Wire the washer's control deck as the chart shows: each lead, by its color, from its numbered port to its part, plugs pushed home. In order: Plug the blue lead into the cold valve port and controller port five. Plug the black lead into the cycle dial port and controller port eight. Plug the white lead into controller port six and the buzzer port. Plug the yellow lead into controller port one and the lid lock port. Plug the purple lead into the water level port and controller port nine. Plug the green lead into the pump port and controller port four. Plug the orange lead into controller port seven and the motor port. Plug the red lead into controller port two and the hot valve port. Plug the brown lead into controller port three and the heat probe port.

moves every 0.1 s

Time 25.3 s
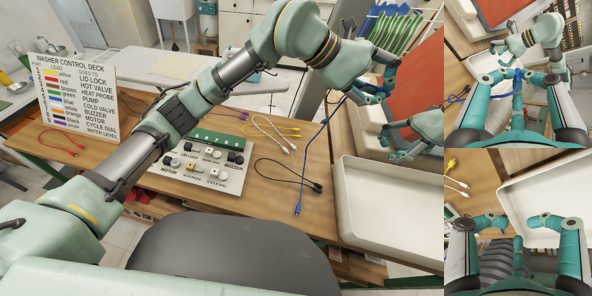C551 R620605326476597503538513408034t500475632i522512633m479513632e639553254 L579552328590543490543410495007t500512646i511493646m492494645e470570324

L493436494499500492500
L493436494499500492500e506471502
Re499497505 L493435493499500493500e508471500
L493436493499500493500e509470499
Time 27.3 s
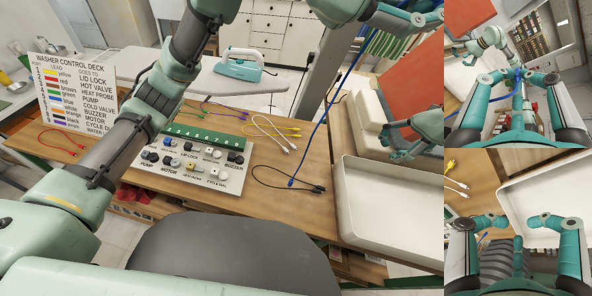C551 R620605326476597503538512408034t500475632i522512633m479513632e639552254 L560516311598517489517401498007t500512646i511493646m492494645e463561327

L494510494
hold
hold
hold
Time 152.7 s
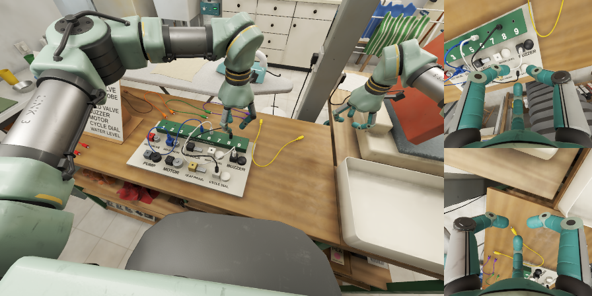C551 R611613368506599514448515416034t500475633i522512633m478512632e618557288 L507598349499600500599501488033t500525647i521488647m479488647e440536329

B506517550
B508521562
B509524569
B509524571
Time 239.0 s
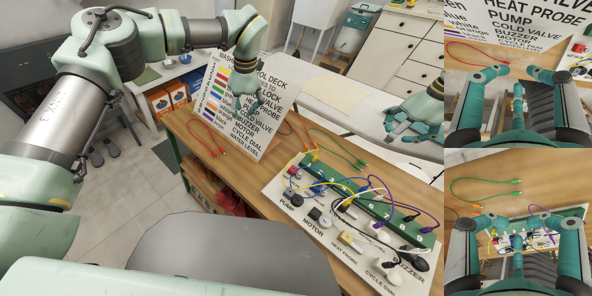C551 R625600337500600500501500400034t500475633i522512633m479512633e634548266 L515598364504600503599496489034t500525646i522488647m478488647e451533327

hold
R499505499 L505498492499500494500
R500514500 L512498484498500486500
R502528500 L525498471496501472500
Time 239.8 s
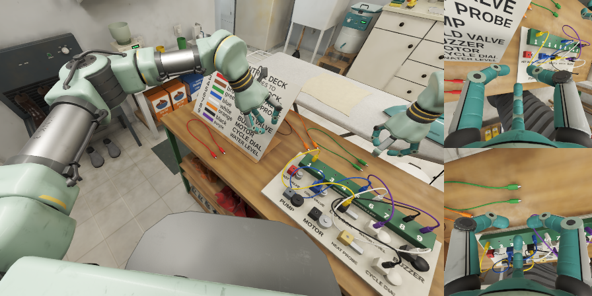C551 R627620337500600500503500400034t500475633i522512633m479512633e634556267 L533597347557582494581443490034t500525646i522488647m478488647e434551329

R506556500 L523496474496500475500
R506553500 L512497486498500486500
R504548499501499500500
R503540499
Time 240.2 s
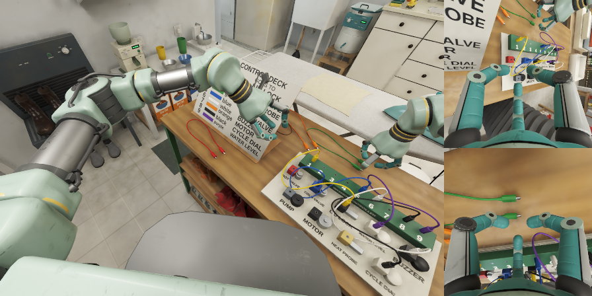C551 R629638338499600500504500400034t500475633i522512633m479512633e632565268 L538596343570571492571430492034t500525646i522488647m478488647e430563328

R500532499t500501500i499500500m501499500
R499524499500502499500t500503499i496498498m504498498
R499517499500505499500t500501500i499500500m501500500
R499510499500513499500
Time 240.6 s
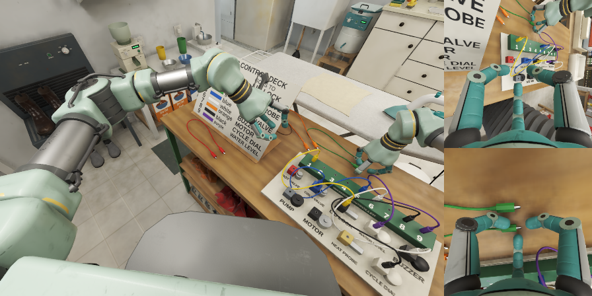C551 R630647338500600500501500400030t500477632i520511632m481512632e631570269 L538596343570571492570430492034t500525646i522488647m478488647e429563328

R498505498500521500500m500500501
R497501498500528500500t500502499i497498499m503498498
R497500498500530500500t500503500i497498500m503498500
R498499498500526500500t500505500i496498500m504497500
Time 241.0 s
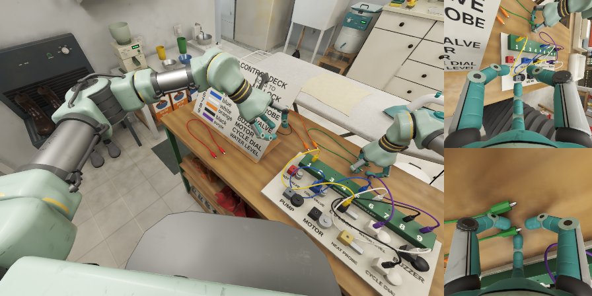C551 R629648337500600499471499404025t500479632i518510632m483510632e631572269 L538596343570571492570430492034t500525646i522488647m478488647e430563328

R498499498500519500500i496498501m503498501
Rt500504500i496498500m504497500
R499499499t500503500i496498500m504497500
Rt500504500i496497500m504497500
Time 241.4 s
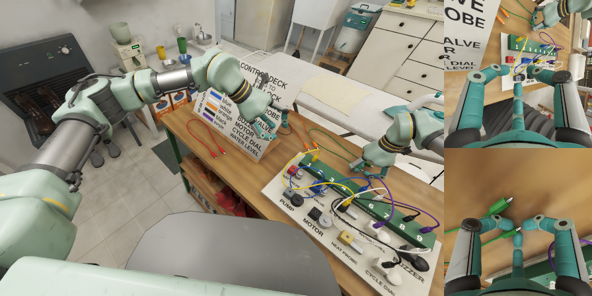C551 R629648337500600500459499409016t500483633i514508633m487507633e631572268 L538596343570571492570430492034t500525646i522488647m478488647e430563328

Rt500499500i496498500m501500500
Ri496497500m499500500
Rt500501499i499499499m502499499
Rt500505498i497499497m505497497
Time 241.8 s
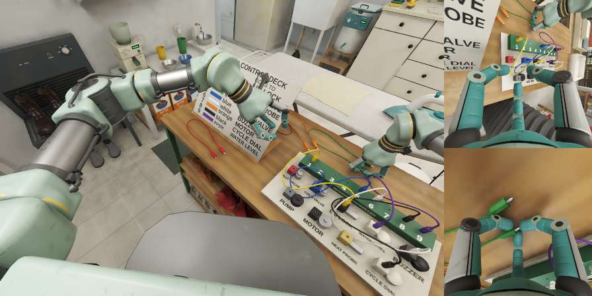C551 R629648337500600500459499409013t500483632i511506632m487507633e631572268 L538596343570571492570430491034t500525646i522488647m478488647e430563328

Rt500507497i496498496m508495495
Ri495497496
Ri496497497
hold
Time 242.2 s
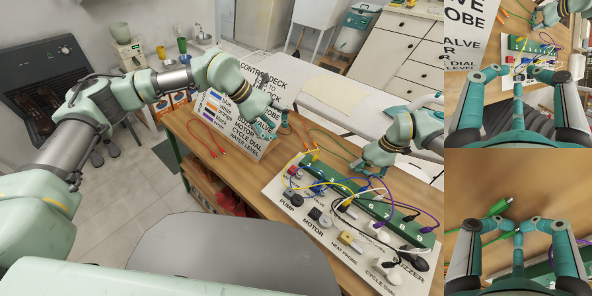C551 R629648337500600500459499409011t500485632i510505631m489507632e630572268 L538596343570571492570430491034t500525646i522488647m478488647e430563328

Rm506494496
Ri496498498
R499496499
R498491499
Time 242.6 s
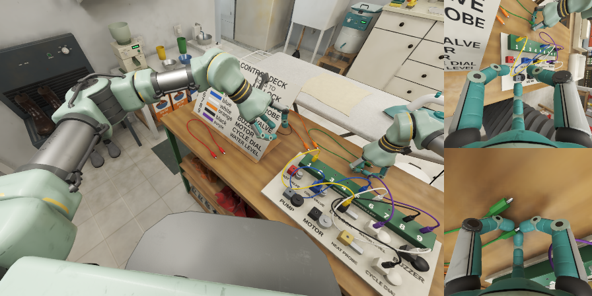C551 R629648337500600499459499409010t500485632i510506631m489507632e630572268 L538596343570571492570430491034t500525646i522488647m478488647e430563328

R498480499
R496467499501499501500
R489454499501496504500
R479445499502491509500
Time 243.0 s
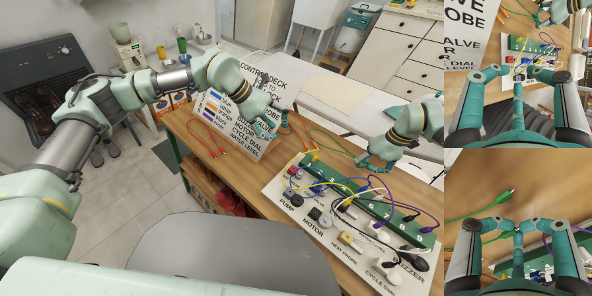C551 R627638337497600500461499408010t500485632i510506631m489507632e632568267 L538596342570571492570430492034t500525646i522488647m478488647e429563328

R466440499503485515500
R456438499505479519500t500505497i497498498m505493495
R449441499507476522500
R444447500510474524500
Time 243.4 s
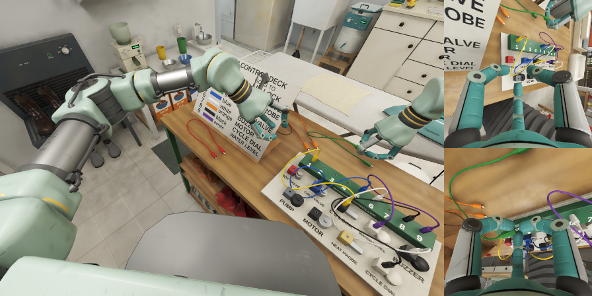C551 R612618338476597503484499401010t500485632i510506631m489507632e634561265 L538596343570571492570430492034t500525646i522488647m478488647e430563328

R439459500513472526500 L501499498
R436472500515471528500 L504499498
R434485499518472528500 L512499497
R437494499519475527500 L521499496
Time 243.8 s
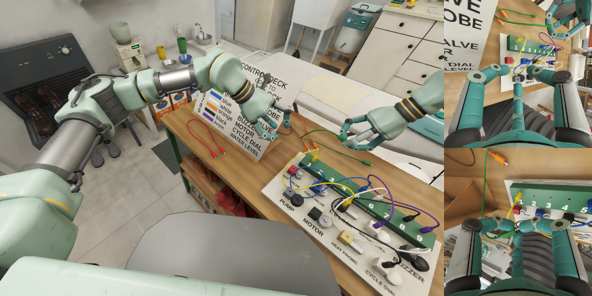C551 R591608338446584506515517403010t500485632i510506631m489507632e634563264 L541596342570571492570430491034t500525646i522488647m478488647e431563328

R448505499518480522500 L532498495
R461513499514486517500 L539498494
R477517500 L542498493
R489516499504497505500 L540498493
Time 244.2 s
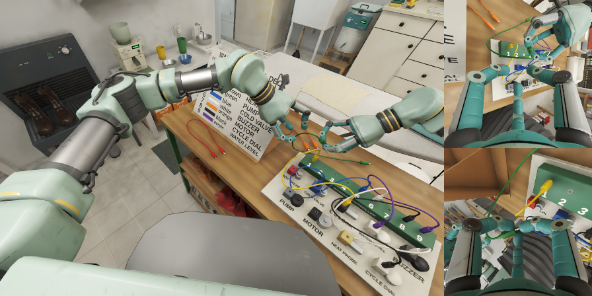C551 R578612338430571508525535410010t500485632i510506631m489507632e633571264 L554596341570571492571430492034t500525646i522488647m478488647e442562329

R496510499i498498499 L531498495
L522498496
L511499497
L504499498
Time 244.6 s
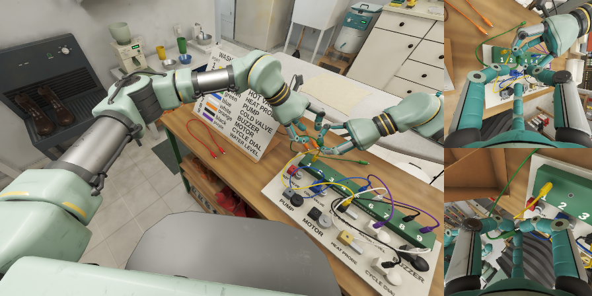C551 R577614338429570508525536410011t500485632i510505632m489507632e633573264 L561596340570571492571430491034t500525646i522488647m478488647e451562329

hold
hold
hold
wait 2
L505497498500500499500
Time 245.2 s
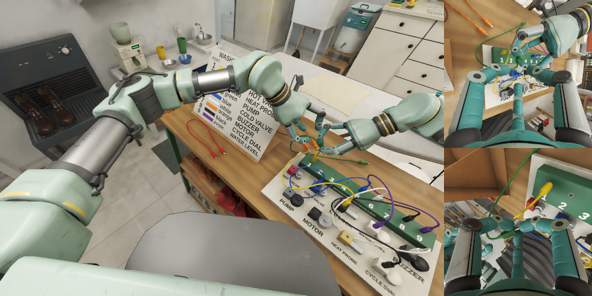C551 R577614338429570508525535410011t500485632i510505632m489507632e633573264 L561596340570571492570430491034t500525646i522488647m478488647e451562329

L512496497
L523497495500499499500
L528501494501499499500
L526509494
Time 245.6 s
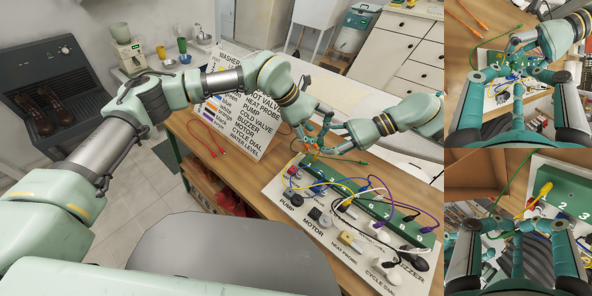C551 R577614338430570508525535410011t500485632i510505632m489507632e633573263 L568596339571570492570429492034t500525646i522488647m478488647e458562328

L517516496501499499500t500497500i497501500m503501500
Rt500505496i499499499m505493494 L505521498t500495498i494504497m507504497
L497522500t500498500i498501500m502501500
L495520500t500496498i494504497m507504497
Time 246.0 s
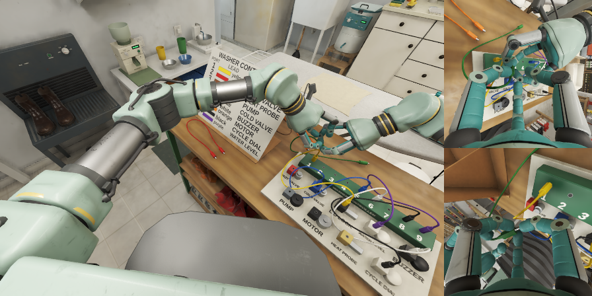C551 R577615338430570508525535410011t500484632i510505632m489506632e632573264 L572602338571570493569429492025t500522645i518490645m483490645e461566327

L499517499t500490496i488507494m512507494
L503512498t500498501i498501501m502501501
L506508498i502499503m499499503
L504504498t500501503i507496504m497499504
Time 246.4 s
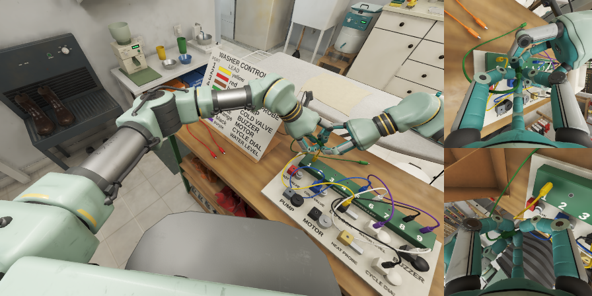C551 R577614338430570508525535410011t500484632i510505631m489506631e633573264 L573607338571570493569428492016t500518646i513492645m487492645e462569326

Lt500497501m502501501
Lt500496500m504502500
L499498499t500495500m504502500
Lt500495500m504502500
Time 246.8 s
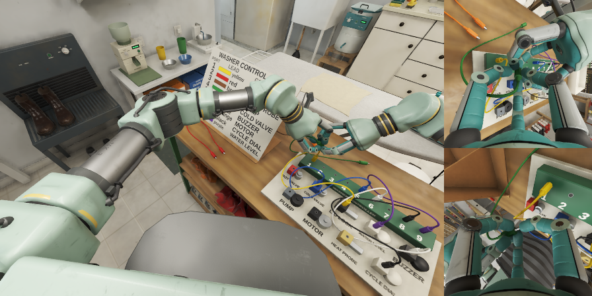C551 R577614338430570508525535410011t500484632i510505631m489506631e633573264 L573608338571570493569428492015t500515647i517490646m489494647e462570326

Lt500501500m504503500
Lt500494497i492505497m508506495
Lt500484490i480511488m519512485
Lt500477486i474515482m525515478
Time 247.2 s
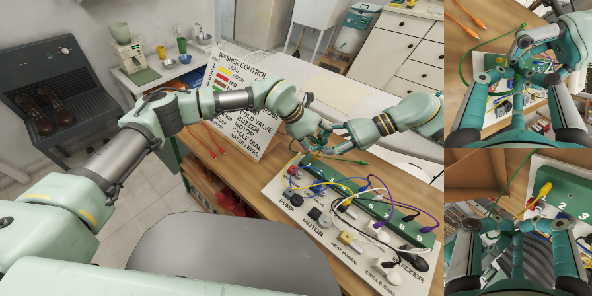C551 R577614338429570508525535410011t500484632i510505631m488506631e633573264 L573608338571570493569428492008t500513646i513493645m493495646e462570326

Lt500482490i482510489m519512485
L498499499
Lt500481489i480512487m521514484
Lt500483490i483511489m518512486
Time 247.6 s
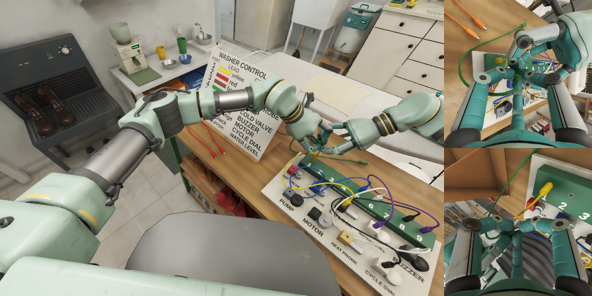C551 R577614338430570508525535410011t500484632i510505631m488506631e633573264 L573608338571570493569428492007t500512645i512493644m493495645e462570326

Rm505494496
hold
hold
Lt500491496i491506495m510507494
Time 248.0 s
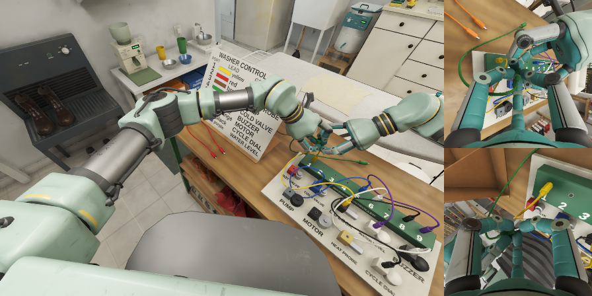C551 R577615338430570508525535410011t500484632i510505631m488506632e633573264 L573608338571570493569428492007t500512645i512493644m493495645e462570326

Lt500499500i499500500m501500500
Lt500501500i501499500m499499500
Lt500502500i502499500m498499500
Lt500503499i503499499m497499499
